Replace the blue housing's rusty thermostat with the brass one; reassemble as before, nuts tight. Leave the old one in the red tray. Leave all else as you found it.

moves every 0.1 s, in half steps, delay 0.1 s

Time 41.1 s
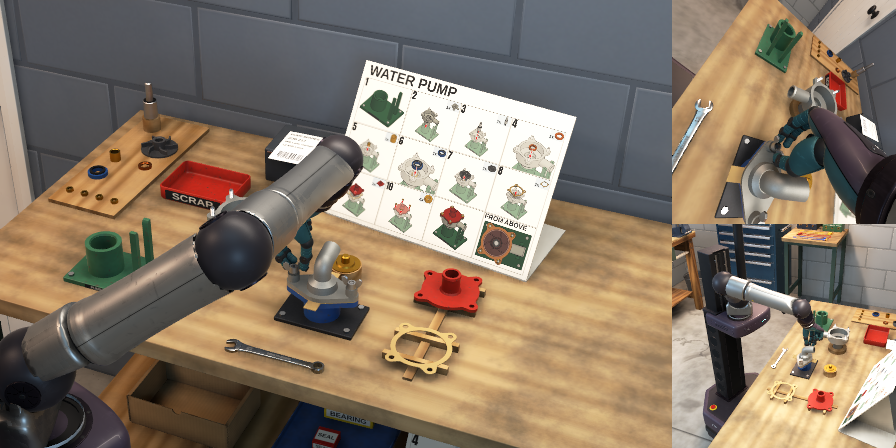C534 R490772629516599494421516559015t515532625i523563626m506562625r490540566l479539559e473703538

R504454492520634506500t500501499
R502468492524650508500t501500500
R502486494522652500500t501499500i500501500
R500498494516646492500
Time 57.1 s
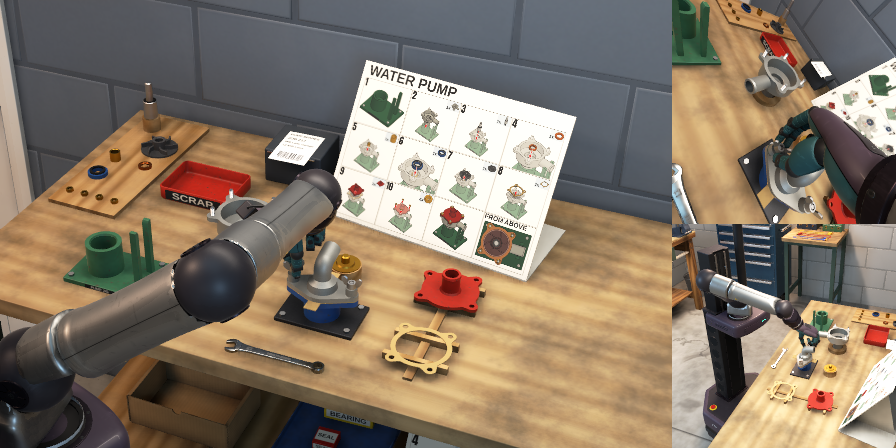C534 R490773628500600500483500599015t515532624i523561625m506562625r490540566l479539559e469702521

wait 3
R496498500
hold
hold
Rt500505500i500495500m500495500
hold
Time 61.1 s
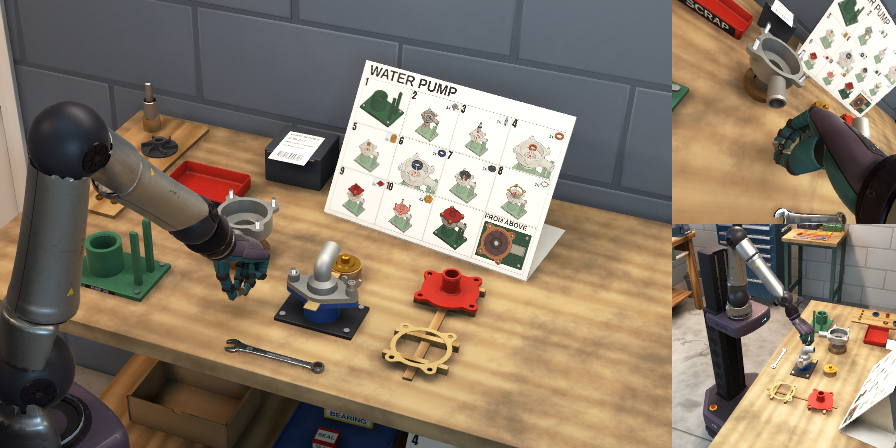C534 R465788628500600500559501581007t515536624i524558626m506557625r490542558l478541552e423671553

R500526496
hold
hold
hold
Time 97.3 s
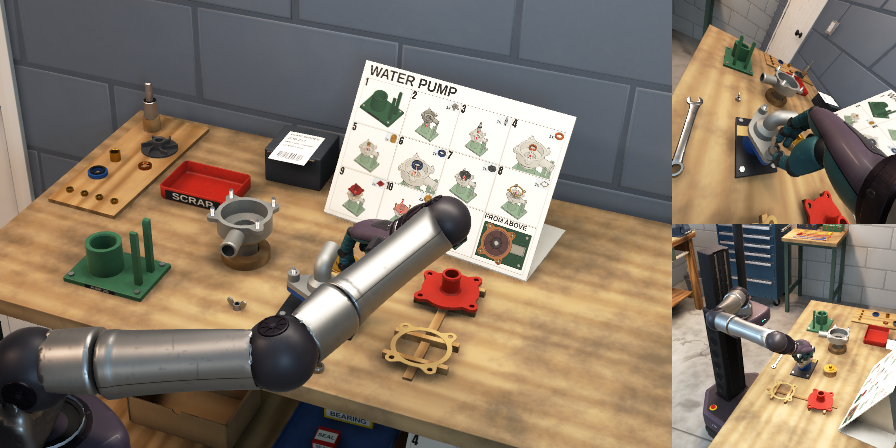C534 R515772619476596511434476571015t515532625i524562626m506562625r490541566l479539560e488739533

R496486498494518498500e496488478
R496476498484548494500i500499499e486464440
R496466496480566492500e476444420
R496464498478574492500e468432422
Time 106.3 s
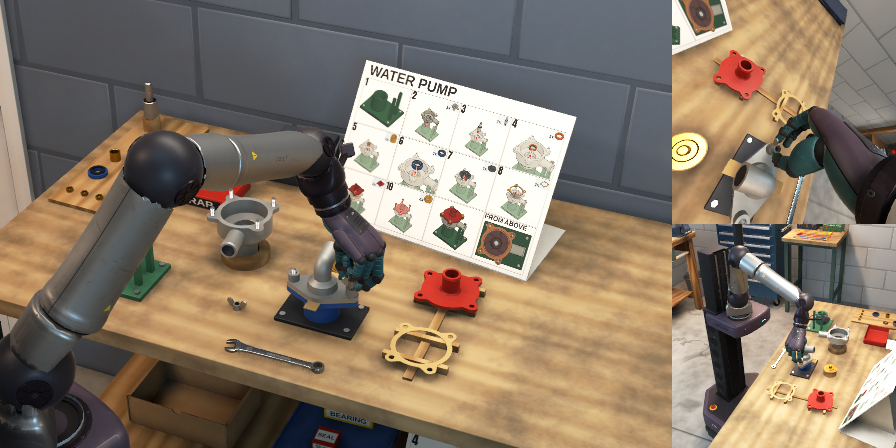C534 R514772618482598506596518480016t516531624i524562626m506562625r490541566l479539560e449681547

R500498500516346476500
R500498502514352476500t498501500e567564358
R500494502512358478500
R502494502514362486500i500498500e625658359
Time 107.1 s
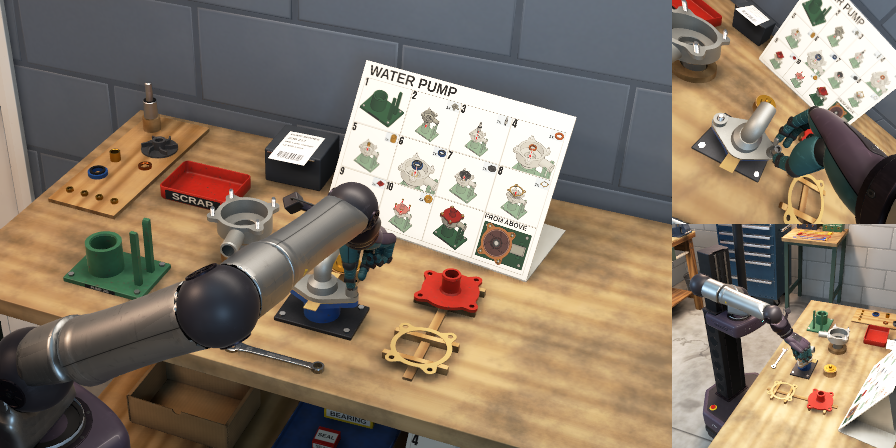C534 R515771619493600502518499598016t515531625i524562625m506562625r490541566l479539560e476717513

R502500500518414512500
R502502500518418512500
R500500500518420510500t498502500i500499500
R498500502520422510500
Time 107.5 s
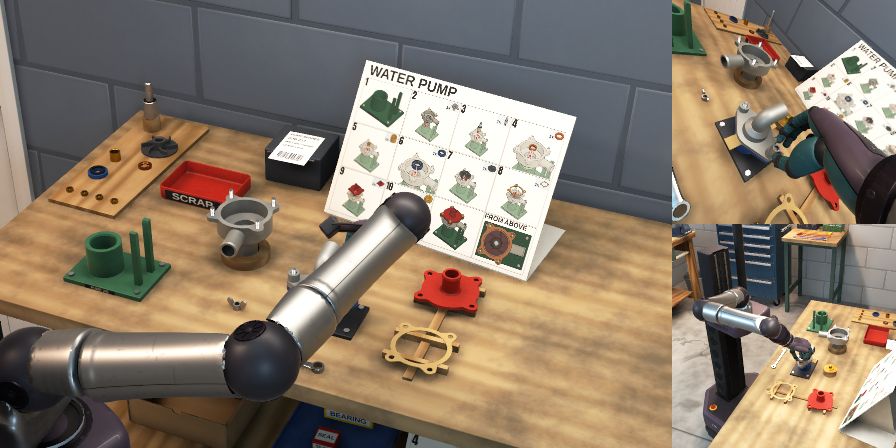C534 R515771619485599507470488595015t516531624i523562625m506562625r490541566l479539560e485734520

R498500502520422510500t498502500
R498502502518430508500i500498500e520550596
R496502502512452506500t500499500i501500500
R496496500504484502500
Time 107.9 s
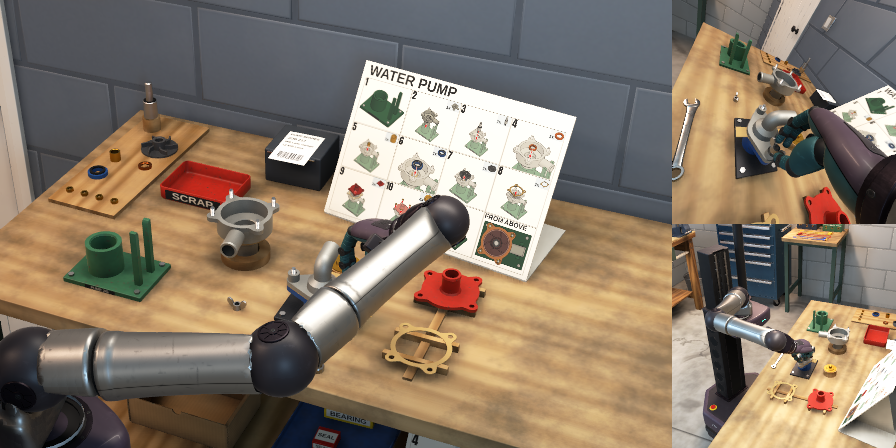C534 R515771619476597511436476573013t514533624i523561625m506562625r490541566l479539560e489742534

R496484498492522496500t501499500i500501500
R496472498484552494500
R496466498480568492500
R496468498480576492500
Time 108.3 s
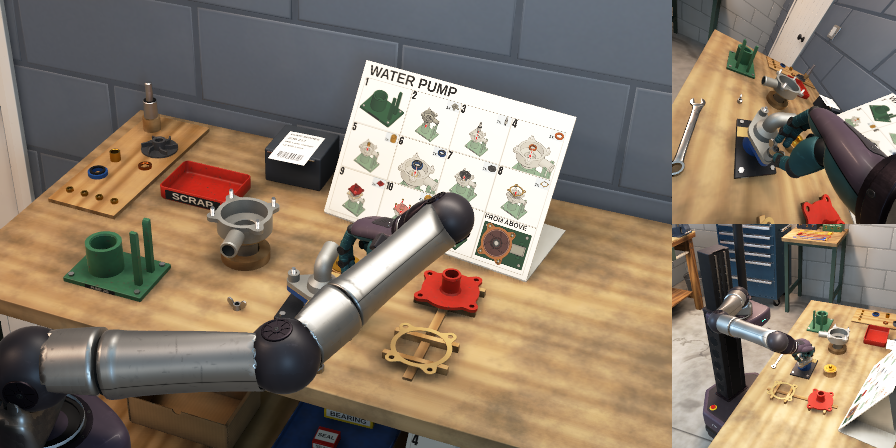C534 R515769619479597509444480580015t515532624i524561625m506562625r490541566l479539560e487737527

R496476498482578490500
R494484498484578488500e456418430
R494490498484578488500e450410446
R494492498484584488500e438392460
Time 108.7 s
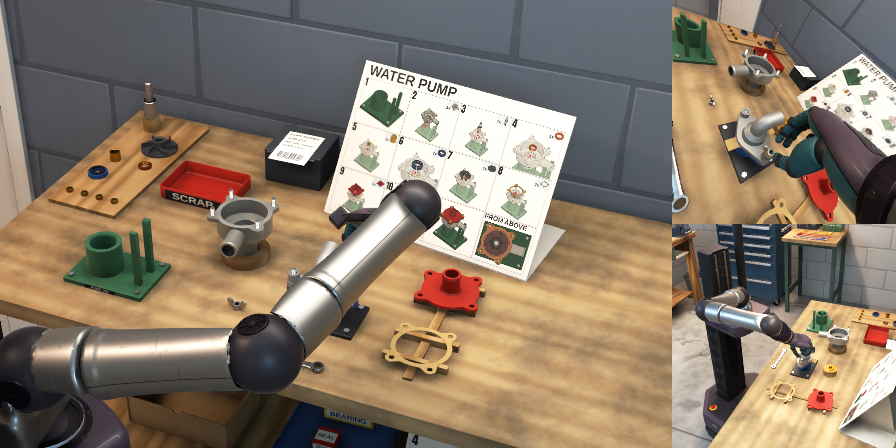C534 R515766619487599506483492598015t515532624i524561625m506562625r490541566l479539560e480724515

R494494496484604492500e414358482
R494496494486622496500
R494498494488636502500
R496500494492642508500e363328607
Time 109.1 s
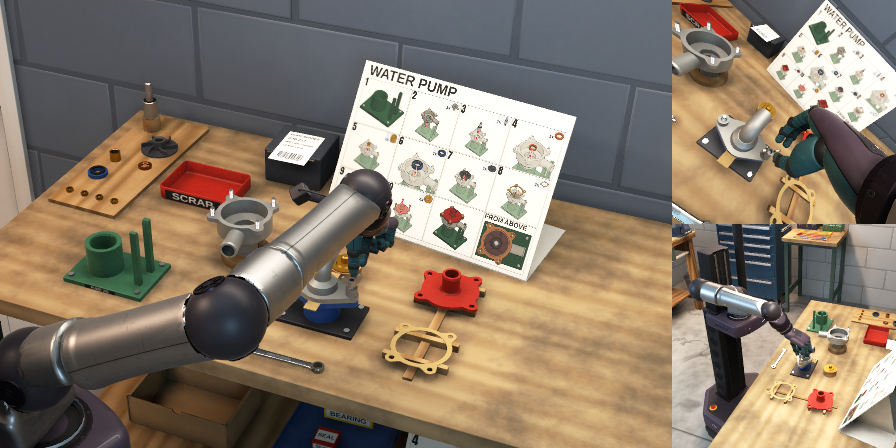C534 R515765618493600501539502592015t515532624i524561625m506562625r490541566l479539560e464698516

R498498496492646514500
R500494494492652520500e407412636
R498490496488656518500
R498490496484658514500e479488628
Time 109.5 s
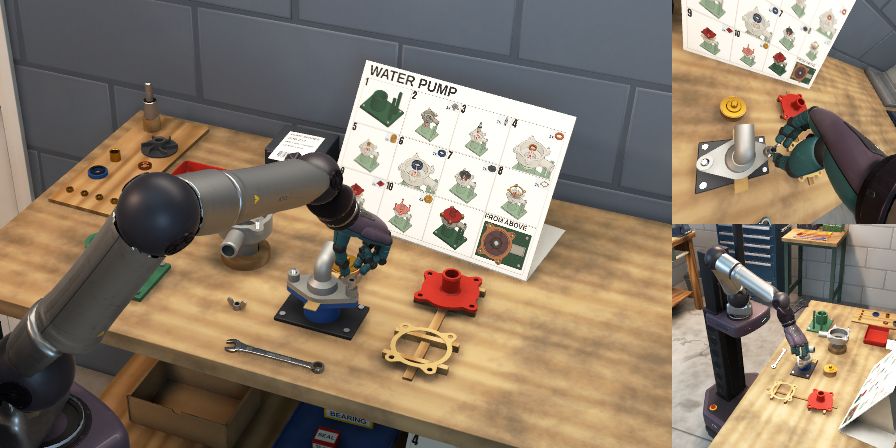C534 R514766618485599504593513535015t515532624i524561625m506562625r490541566l479539560e448681538

R496490500478658510500e511516628
R494494502474658508500e537540626
R492496504472658502500
R488502506472652498500
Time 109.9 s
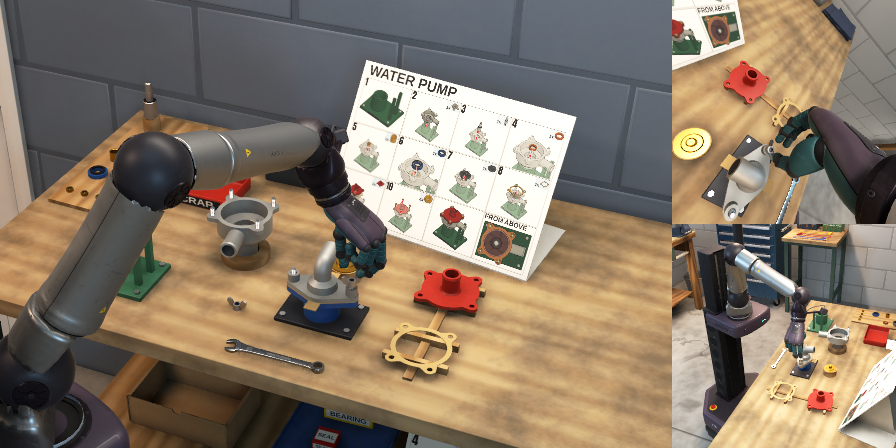C534 R514765618483598508584518450015t515532624i524561625m506562625r490541566l479539560e451684557

R488520504476612496500
R490540504486560498500
R496544498500488502500e514510498
R500532496512428506500e496476446
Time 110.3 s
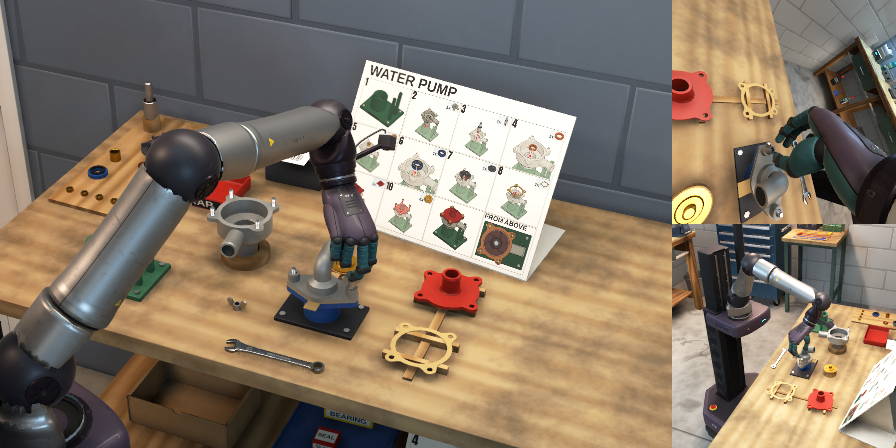C534 R513768618489599505543509410015t515532624i524561625m506562625r490541566l479539560e455691569

R502514494518386504500e478454410
R502504494522368500500e467448396
R502502496522362496500
R502500498522362492500
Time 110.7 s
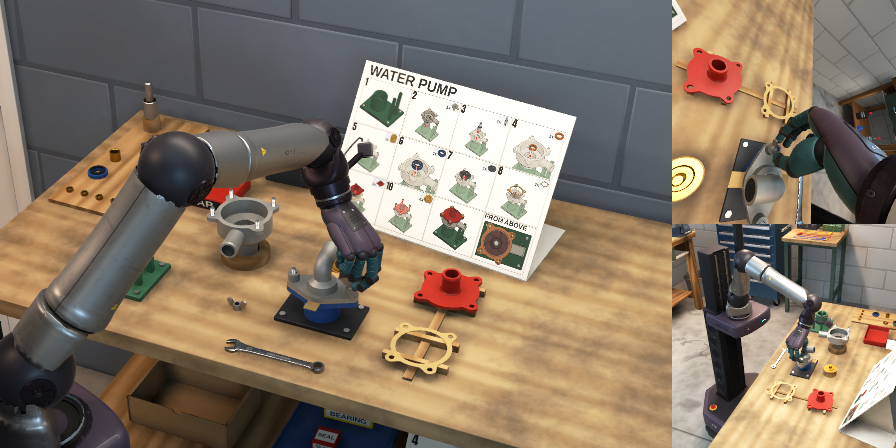C534 R514771618484598507585517450015t515532624i524561625m506562625r490541566l479539560e451684553

R500498500520360488500e485480390
R500498502518360482500
R500498502514360478500e537530376
R500496502512366476500
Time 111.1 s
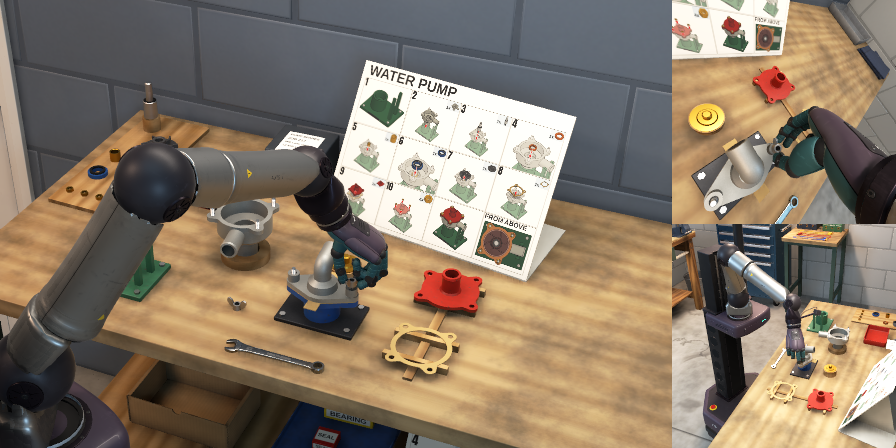C534 R514772618485599504596513526015t515532624i524561625m506562625r490541566l479539560e451682536

R502494502508400482500
R502492500506446488500
R498496502500504492500
R492502502498552492500e438442576
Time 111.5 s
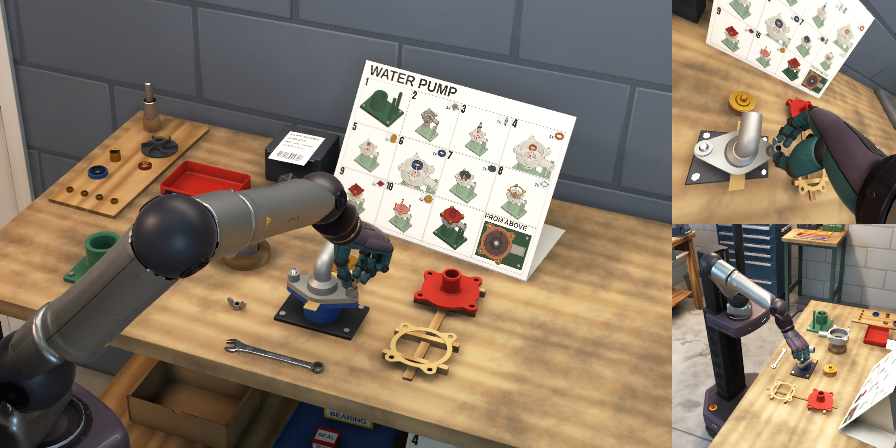C534 R515771618493600502571503570015t515532624i524561625m506562625r490541566l479539560e457688525

R488506504494584492500e417430616
R490504504494594490500e425446620
R494500502496574490500
hold
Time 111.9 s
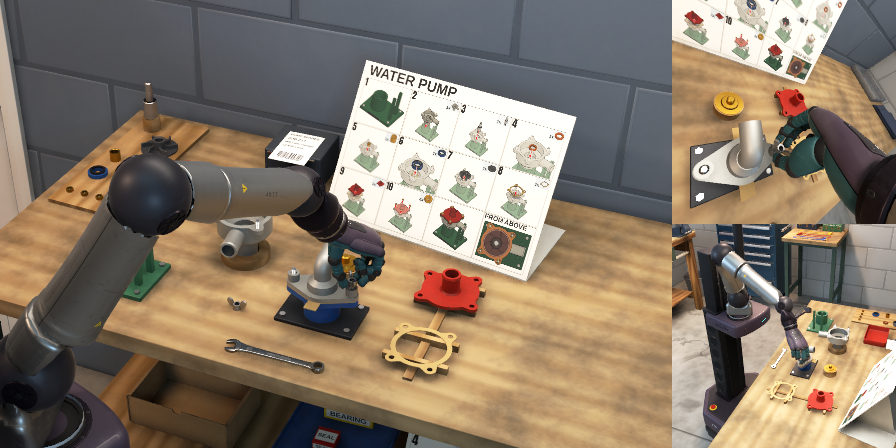C534 R513773619497600500594502535015t515532624i524561625m506562625r490541566l479539560e445679542

hold
hold
hold
hold
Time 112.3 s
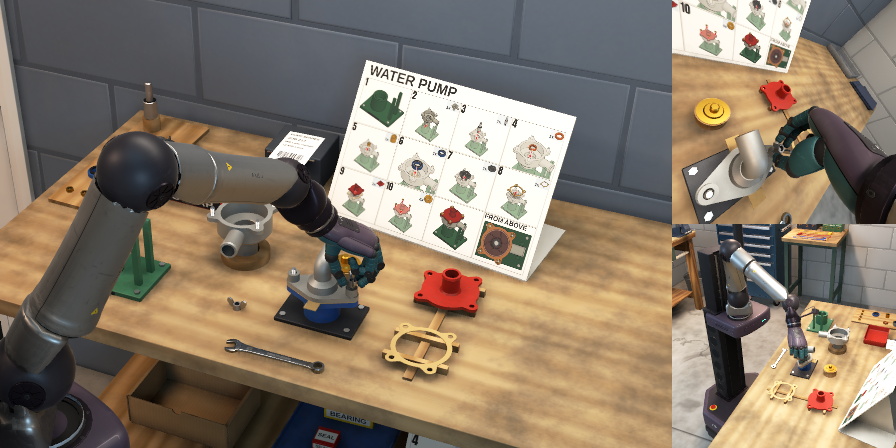C534 R513773619500600500597500523015t515532624i524561625m506562625r490541566l479539560e444678545

Rt500504500i500496500m500495500
hold
Rt500504500i500496500m500495500
Rt500499500i500495500m500499500
Rt500501500i500499500
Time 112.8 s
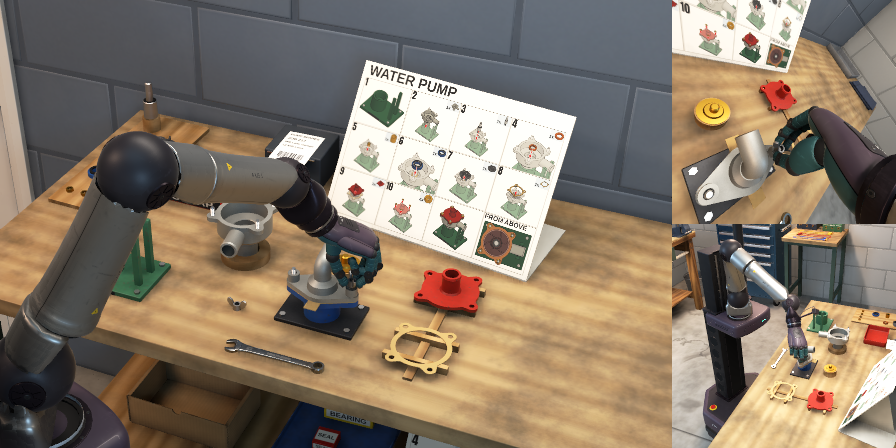C534 R513773619500600500597500523009t515534625i524558625m506558626r490541566l479539560e444678545

Rt500507498i499499499m500497498r500500499l500501499
Rr500500497l500500497
Rt501506498m500497499
R500496498i500497499r500500497l500500497
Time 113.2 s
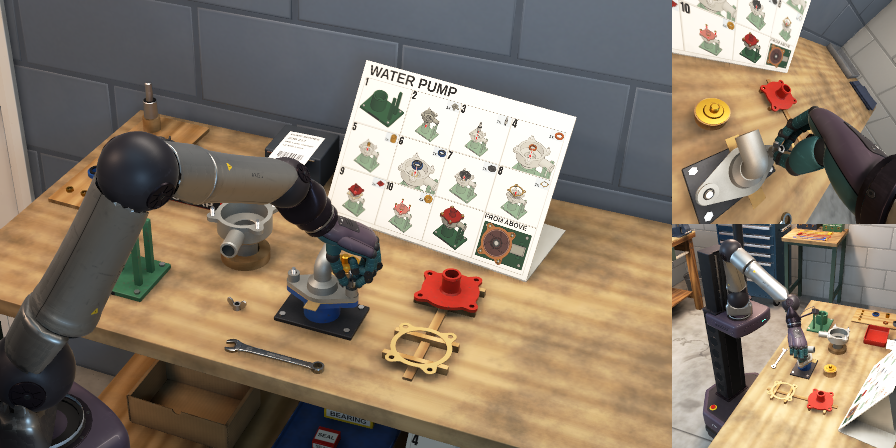C534 R513773619500600500597500523008t515535624i523558625m507557625r490541564l479539558e444678545

R500490498r500500497
R500484498l500501498
R498478500t500506499r500501498
R498474500l500501498
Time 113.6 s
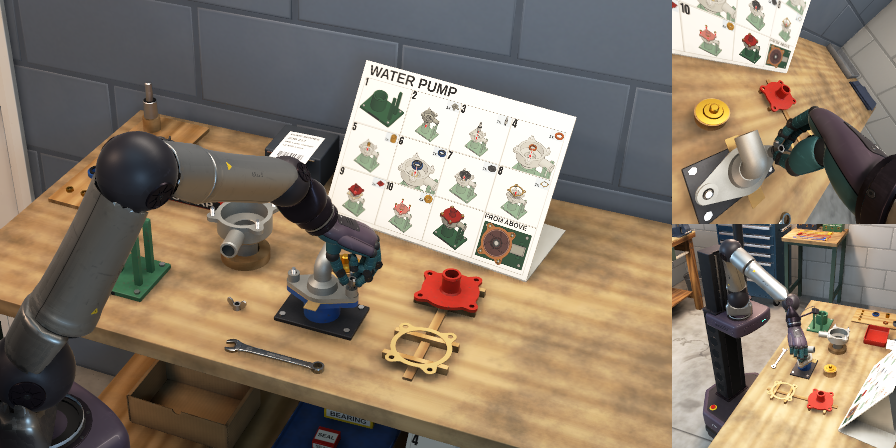C534 R513771619500600500597500523007t516535624i524557625m507557625r490541561l478540555e443678544

R498470500r500501498
R500472498
hold
Rm499496498
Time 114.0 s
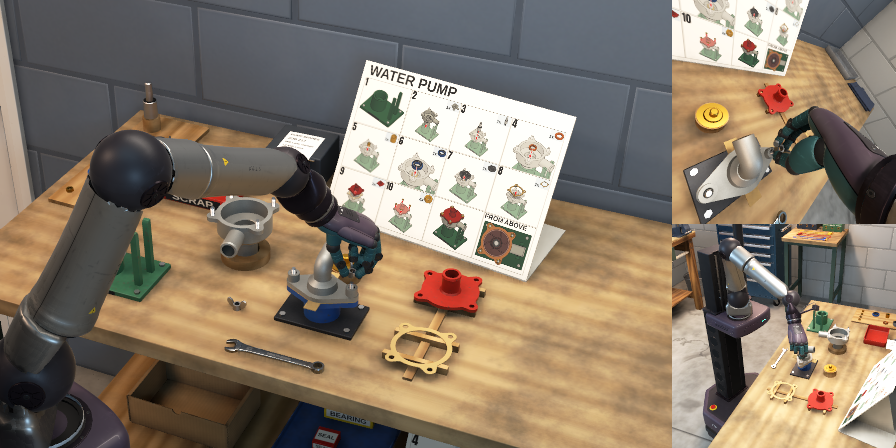C534 R513767619500600500597500523007t516535625i524557625m507557625r490542559l478540554e442677543

Rt499506498
hold
Rt500507498i499497499m500497499l500501499
R500498498r499500499
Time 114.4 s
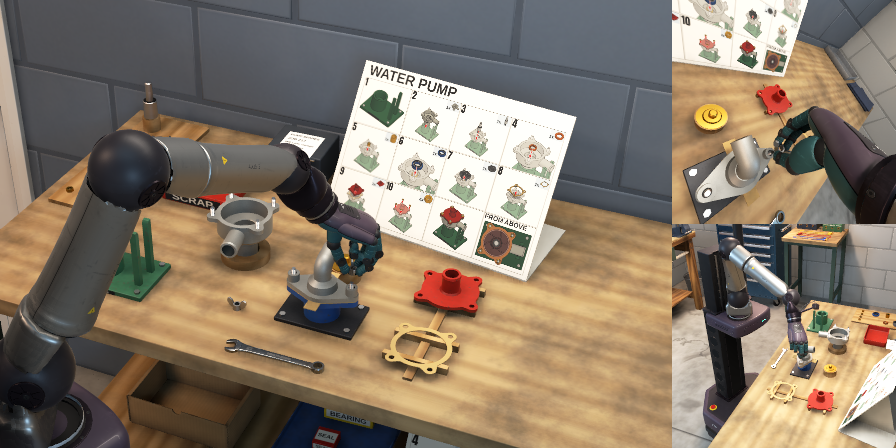C534 R513767619500600500597500523007t515535624i524557625m506557625r490542559l478540553e442677543

R512498492
R530498484500502500500
R554498474t500507498m500496498r500501499
R574498466e540520484
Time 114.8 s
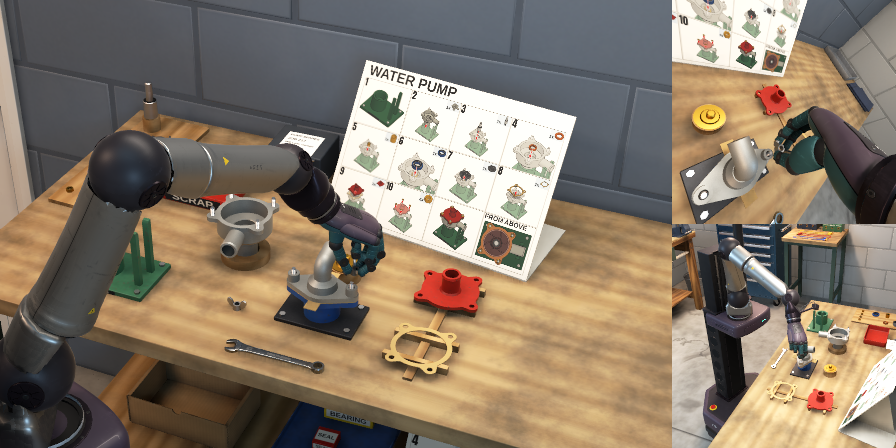C534 R516767618500600500597500523007t515536624i524558625m506557625r490542558l478541553e443678543

R590500458e550528478
R600500453
R606500449500502500500
R608498449
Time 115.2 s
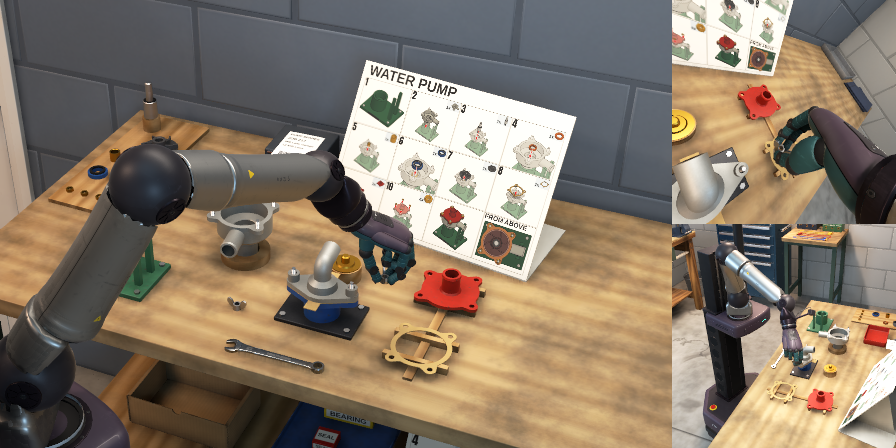C534 R530767611500600500598500522007t515536624i524558625m506557625r490543558l478541553e451683539

R608498449
R608498449e560548480
R608500449500502498500e560552480
R608500449
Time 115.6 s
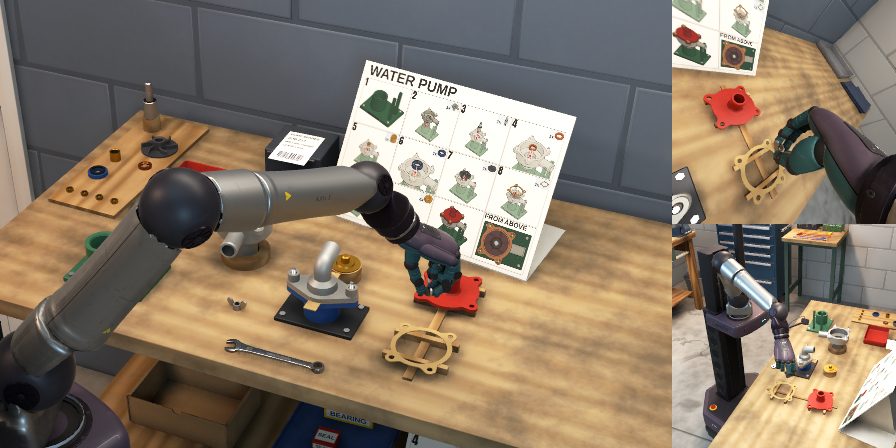C534 R548767603499600499598501521007t515536624i524558625m506557625r490543558l478541553e461690536

R606504449502502498500
R604510451502502500500
R592534458
R576560466500502500500
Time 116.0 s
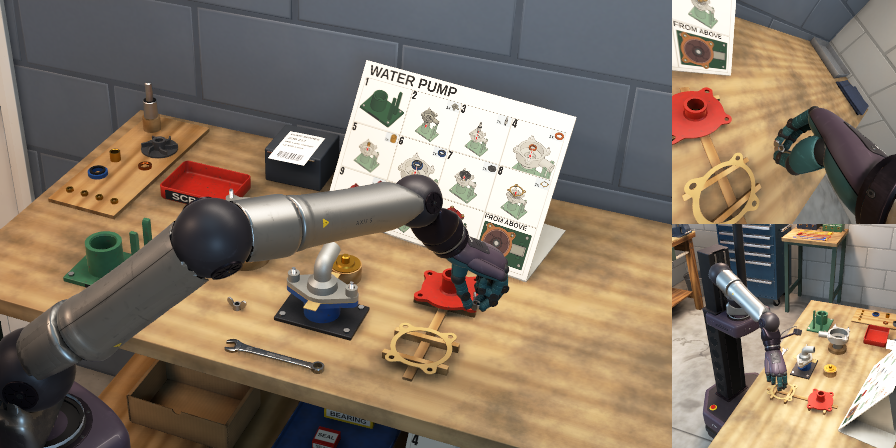C534 R566768595499600500598501520007t515536624i524558625m506557625r490543558l478541553e470700535

R550588476e544562502
R530602484e536554502
R512600492e526542502
R502586496e520532504
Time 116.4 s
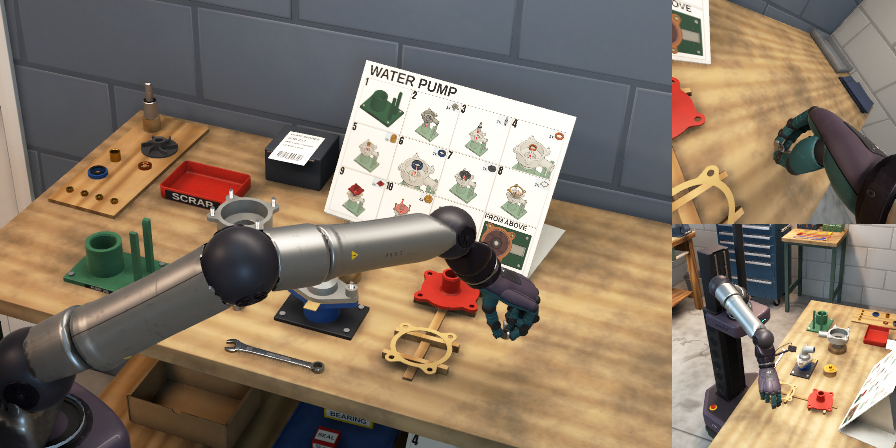C534 R574782591499600500598501520007t515536624i524558625m506557625r490543558l478541553e477709535

R498562500500500498500
R498542500
R498522500
hold
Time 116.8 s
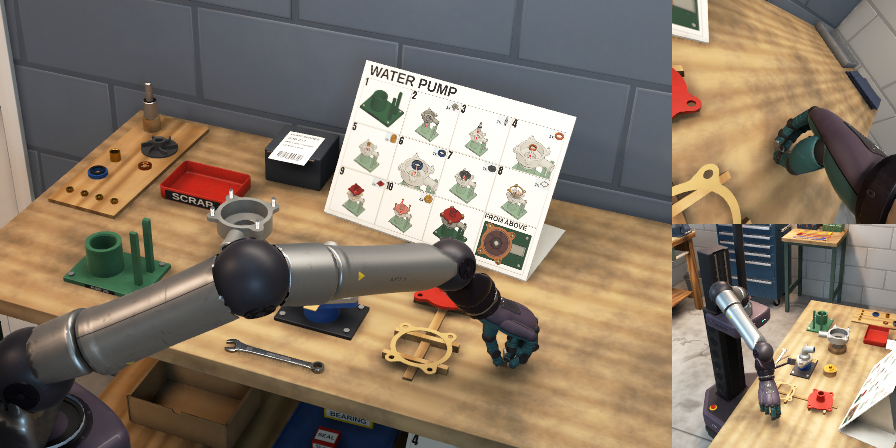C534 R575792591500600500598500520007t515536624i524558625m506557625r490543558l478541553e478712536

hold
hold
Rt499504499i500498500m500498500
Rt500501500i500499500m500499500
